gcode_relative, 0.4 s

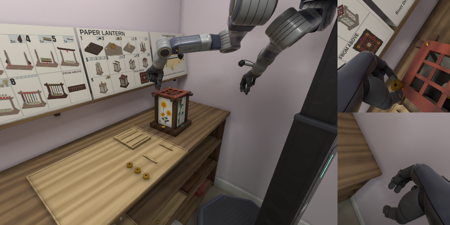R 303 -199 218, 0 0 -100, 83 -56 0, 34, tips 15 23 125, 24 71 126, 6 71 125, -10 40 67, -21 39 60. L 522 269 247, 0 0 -100, -99 13 0, 10, tips 15 -29 124, 16 -64 125, 6 -45 62, -10 -42 56, -22 -42 51. Base. Camera -255 693 498, 76 -49 -41, -53 -85 3

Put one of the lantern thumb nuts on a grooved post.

T1 G91 G1 X0.0 Y0.3 Z0.1 A0.0 B0.0 C0.0 S33.8
T2 G91 G1 X0.3 Y0.1 Z-4.8 A0.7 B-0.8 C-0.1 S0.0
